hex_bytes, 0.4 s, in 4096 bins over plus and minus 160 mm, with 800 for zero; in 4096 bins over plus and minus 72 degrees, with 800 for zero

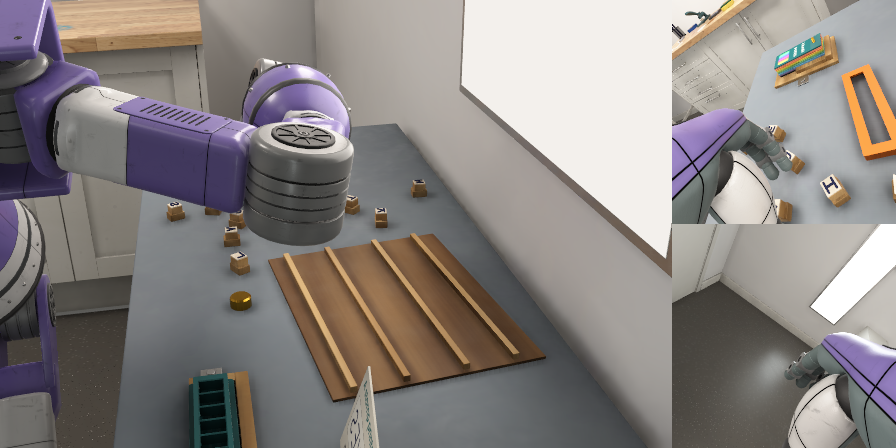R -481 251 470, 0 100 0, 18 0 -98, 96, tips 15 -12 123, 21 106 124, 4 106 125, -13 107 122. L -126 469 1051, -1 100 0, 58 0 -81, 56, tips 15 -11 125, 24 -82 125, 6 -82 125, -10 -40 66. Base. Camera 532, -1 43 90, 100 3 0

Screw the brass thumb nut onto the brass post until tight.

80080080080080080000080080080080080080080080080080080080064BC528167FE80B70D6AC800800800800800800800800800800800800800800800
